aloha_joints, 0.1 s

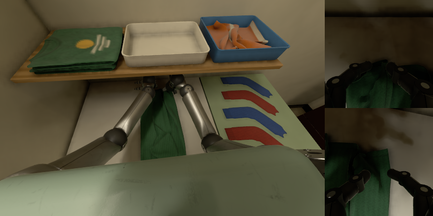R joints 19 3 -15 91 -16 -79 108, 659 -120 822, 49 6 -87, 23 -97 6, 26, tips 0 -23 145, 23 102 129, 0 21 146, -23 102 129. L joints 31 -7 -33 67 26 -68 93, 716 26 803, 56 4 -83, -6 -99 -9, 21, tips 0 20 145, 23 -101 131, 0 -19 146, -23 -102 129. Torso joints 747. Base. Head -6 59. Camera 123 -8 1458, 51 -6 -86, -11 -99 0
[0.536, -0.121, -0.582, 1.176, 0.461, -1.179, 1.622, 0.17, 0.000, 0.020, 0.145, 0.023, -0.101, 0.131, 0.000, -0.019, 0.146, -0.023, -0.102, 0.129, 0.333, 0.049, -0.260, 1.593, -0.286, -1.381, 1.887, 0.21, 0.000, -0.023, 0.145, 0.023, 0.102, 0.129, 0.000, 0.021, 0.146, -0.023, 0.102, 0.129, 0.747, 0.000, 0.000, 0.000, -0.110, 1.026]

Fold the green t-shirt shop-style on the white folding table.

[0.522, -0.104, -0.572, 1.229, 0.460, -1.222, 1.604, 0.17, 0.000, 0.020, 0.145, 0.023, -0.103, 0.128, 0.000, -0.018, 0.147, -0.023, -0.102, 0.129, 0.333, 0.050, -0.261, 1.593, -0.286, -1.381, 1.888, 0.21, 0.000, -0.023, 0.145, 0.023, 0.102, 0.130, 0.000, 0.021, 0.146, -0.023, 0.102, 0.129, 0.747, 0.000, 0.000, 0.000, -0.110, 1.026]
